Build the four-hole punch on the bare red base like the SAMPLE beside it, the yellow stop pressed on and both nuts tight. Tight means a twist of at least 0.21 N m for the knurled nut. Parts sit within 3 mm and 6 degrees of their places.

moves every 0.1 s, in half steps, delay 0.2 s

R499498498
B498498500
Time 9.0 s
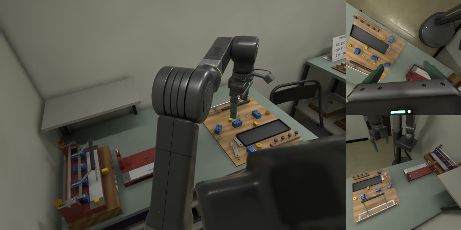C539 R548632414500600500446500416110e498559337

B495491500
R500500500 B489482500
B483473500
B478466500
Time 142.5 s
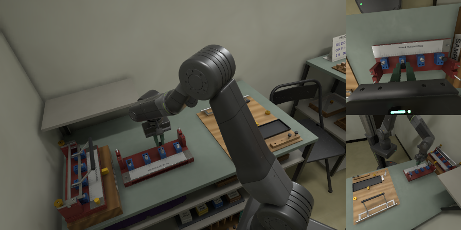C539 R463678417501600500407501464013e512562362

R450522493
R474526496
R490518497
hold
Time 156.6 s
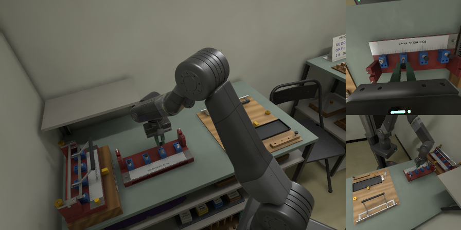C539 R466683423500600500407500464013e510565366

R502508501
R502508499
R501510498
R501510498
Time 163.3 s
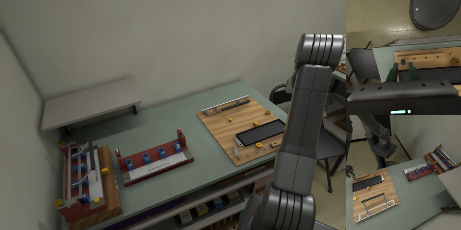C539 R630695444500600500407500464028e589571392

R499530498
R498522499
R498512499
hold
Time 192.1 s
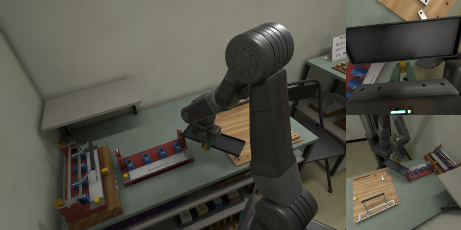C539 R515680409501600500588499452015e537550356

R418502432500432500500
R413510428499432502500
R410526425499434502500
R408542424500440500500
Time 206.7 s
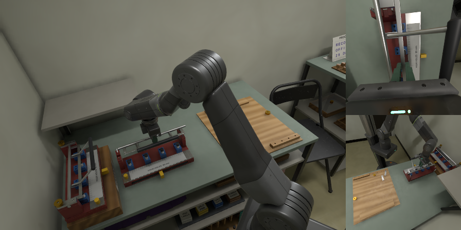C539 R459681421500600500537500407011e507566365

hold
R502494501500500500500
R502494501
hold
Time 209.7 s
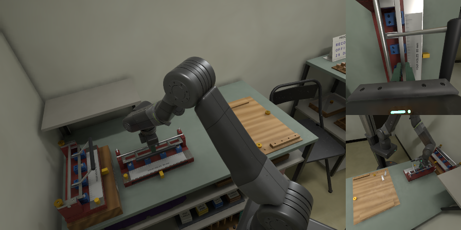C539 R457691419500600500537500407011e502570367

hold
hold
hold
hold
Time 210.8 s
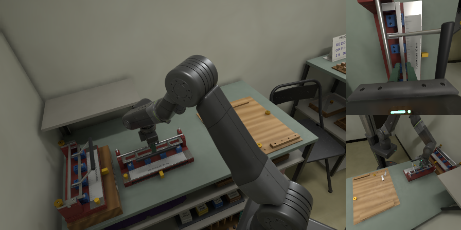C539 R457686419500600500537500407018e504568366

R610468523500538500500
R624492527500550500500
R625508527500556500500
R624520527500560500500
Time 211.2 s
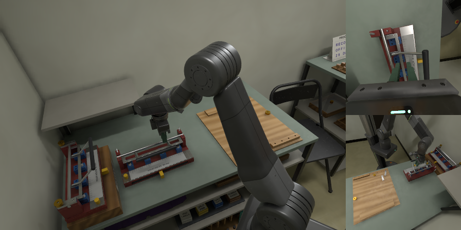C539 R474675423499600500523500403024e517560363

R624524525501564498500
R622524524501566498500
R620524523501566498500
R620524525501566498500
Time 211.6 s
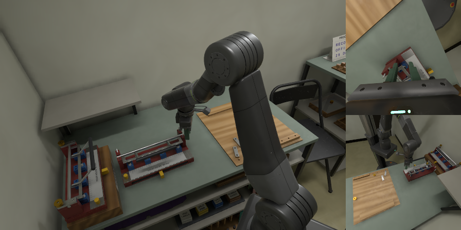C539 R501679429499600500479500402030e528557367

R622526526501566498500
R622526524500564500500
R622528524500560500500
R616536522501554498500
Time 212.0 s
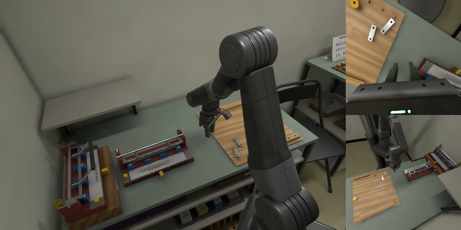C539 R527684435500600500435500424030e538557373

R606544521501546498500
R583552516501532498500
R559556511501518498500
R532550505
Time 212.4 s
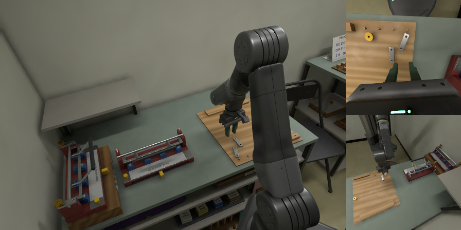C539 R551692440499600500410499456030e548561383

R514540502
R502522499
hold
hold
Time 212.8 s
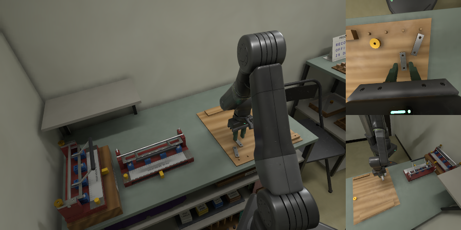C539 R560703442500600500407500464030e551567392

R501498498
R501500498
R501512498
R499524498
R498528499
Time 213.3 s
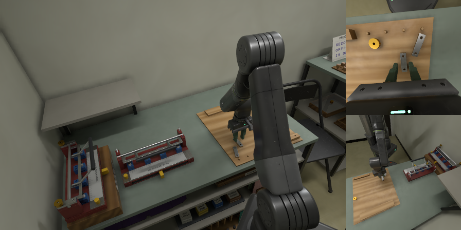C539 R560704442500600500407500463030e551568393

R498522499
R501512498
hold
hold
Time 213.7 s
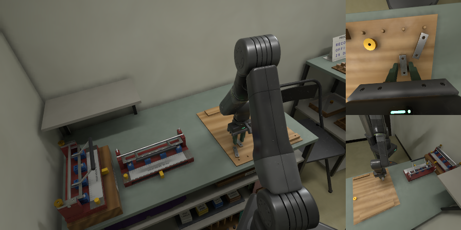C539 R560709442500600500407500463030e550571397

R499498498500500500470
hold
hold
hold
hold
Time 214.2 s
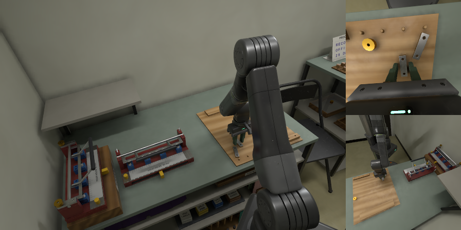C539 R560710442500600500407500463030e550571397

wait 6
R499500498
hold
hold
R499476498
R495450496
R485424495
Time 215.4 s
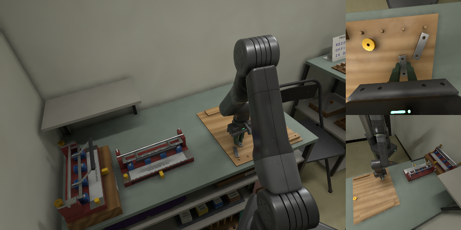C539 R560710442500600500407500463017e550571397

R471412493
R445406488
R422410483
R402424479
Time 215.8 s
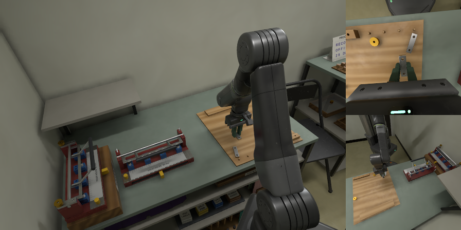C539 R555693441500600500407500464017e550563386

R390442477
R382458477
R376470475
R374480475
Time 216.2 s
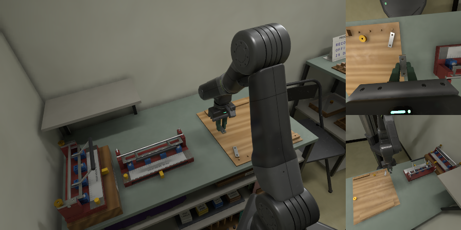C539 R533679437501600500407501463017e543556372

R374488475
R374494475
R372496474
R372498474
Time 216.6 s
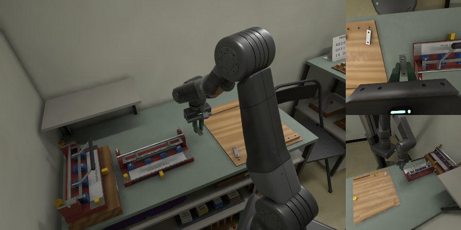C539 R507675432501600500407501463017e533555367

R374498475
R374498475
R374498475
R375498473
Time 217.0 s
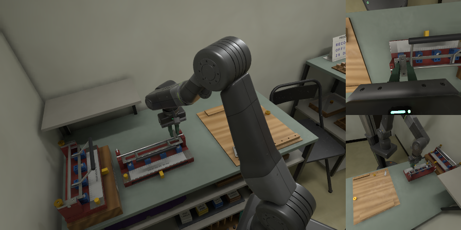C539 R479674427501600500407501463017e521559365

R375498473
R374496475
R376496475
R378498476
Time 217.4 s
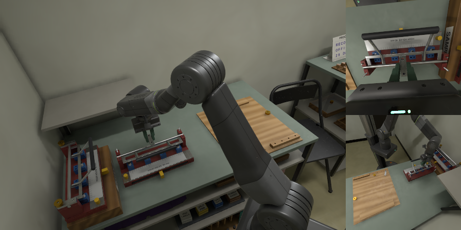C539 R452674421501600500407501463017e507566364

R384500476
R400508478
R421516485
R450524491
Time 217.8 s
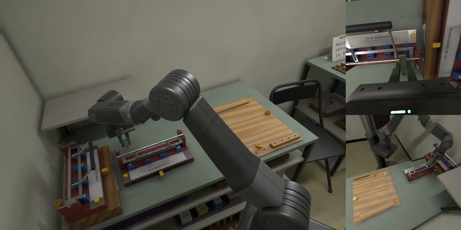C539 R426674416501600500407501463017e493576363

R475526494
R492518498
hold
hold
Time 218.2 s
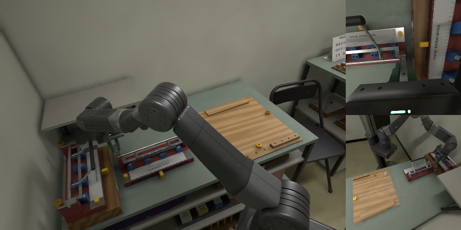C539 R416679415500600500407500463017e484584363

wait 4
R504498501
hold
hold
hold
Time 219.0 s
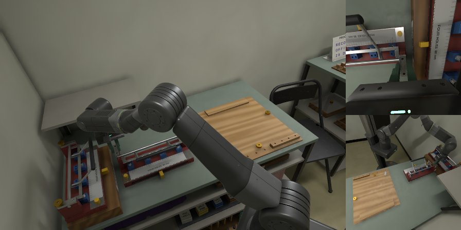C539 R416680415500600500407500463017e484585363

R501500498
R501504498
R501506498
R502508499
R502508499
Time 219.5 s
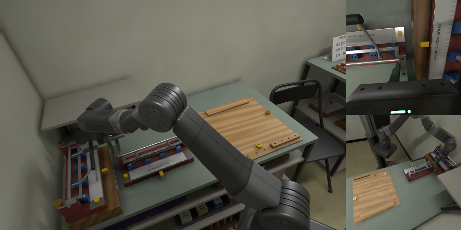C539 R416680415500600500407500463017e484585363

R502508499
R502508499
R502508499
R502508499
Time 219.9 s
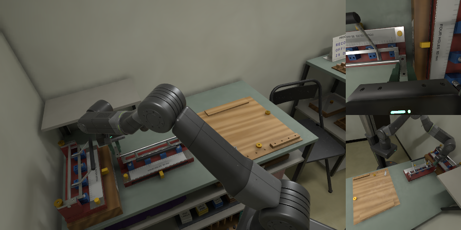C539 R416683415500600500407500463017e483586363

R502508501
R502508501
R502508501
R502508499
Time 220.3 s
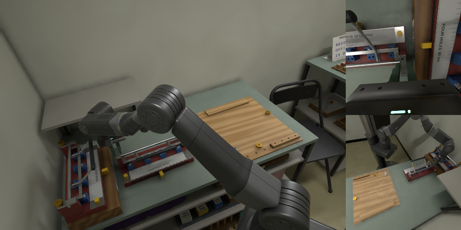C539 R416685415500600500407500463017e483587363

R501508498
R501506498
hold
hold
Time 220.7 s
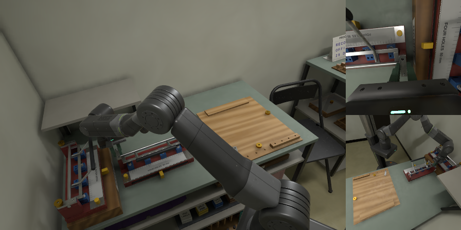C539 R416687415500600500407500463017e482588364

R502500499500500500510
R502500499500500500509
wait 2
R502498501
hold
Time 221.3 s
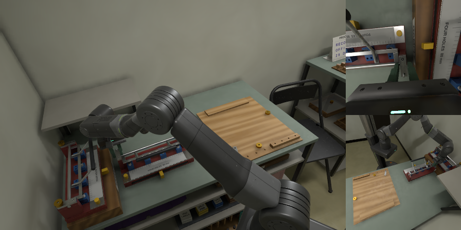C539 R416688415500600500407500463027e482588364

hold
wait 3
R506474500
R517450499
R548440502500502500500
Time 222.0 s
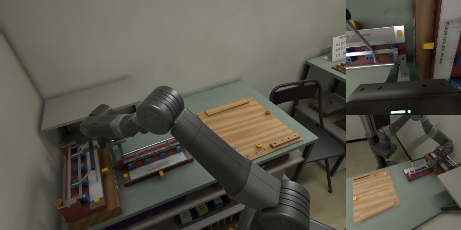C539 R416687415501600500407500463026e482588364

R577446506500504500504
R608460509500506500500
R626478511500508500500
R634492511500510500500
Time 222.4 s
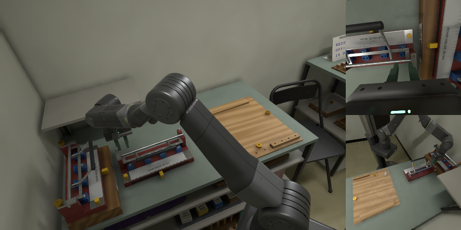C539 R428676416500600500406500465026e490578362

R634496511500512500500
R635498509500512500500
R635498509500512500500
R634498511501512498500
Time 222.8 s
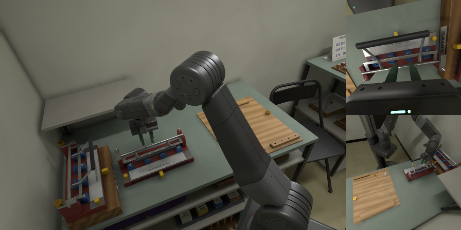C539 R456674418499600500404499473030e507565362

R634498511501514498500
R635498509499514498500
R635498509500512500500
R634500511500512500500
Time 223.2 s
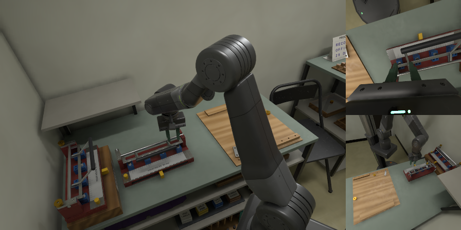C539 R485674421499600500402499482030e522557361

R634502511501512498500
R634508511501512498500
R633514509501512498500
R631528510501510498500
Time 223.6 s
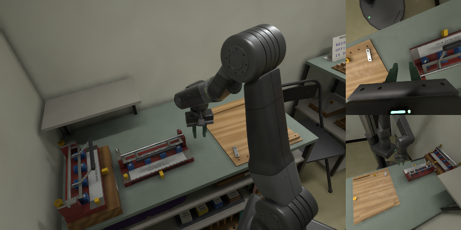C539 R514675423499600500400499491030e536552360

R624542510501508498500
R612562510501506498500
R593580509501504498500
R565586505
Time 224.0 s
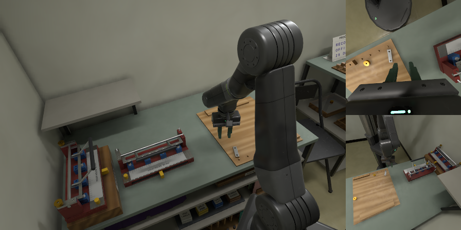C539 R541682425499600500400499498030e545552365

R539582503
R516566501
R506548500
R501524498
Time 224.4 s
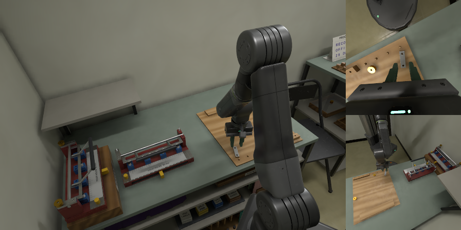C539 R554699427500600500400500499030e548559380

hold
hold
hold
hold
